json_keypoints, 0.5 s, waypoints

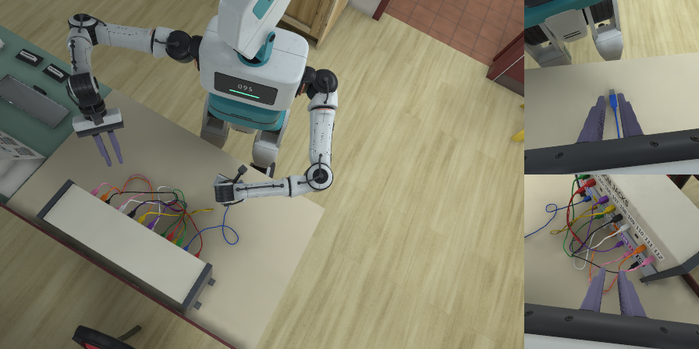R 444 -343 1028, 42 28 -87, 55 -84 0, 24. L 337 52 826, -49 11 -87, 22 98 0, 24. Base. Camera 816 81 2099, -39 4 -92, -22 97 13
{"right": {"points": [394.0, -376.5, 1132.2, 432.2, -325.2, 1028.4, 456.2, -361.8, 1028.3]}, "left": {"points": [395.2, 38.9, 930.1, 341.8, 73.4, 825.9, 332.1, 30.7, 826.0]}, "base": [0.0, 0.0, 0.000]}

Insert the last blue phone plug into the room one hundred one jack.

{"right": {"points": [394.2, -376.4, 1132.2, 432.5, -325.0, 1028.4, 456.4, -361.7, 1028.3]}, "left": {"points": [396.4, 41.2, 899.6, 342.2, 74.2, 795.4, 333.6, 31.3, 795.5]}}
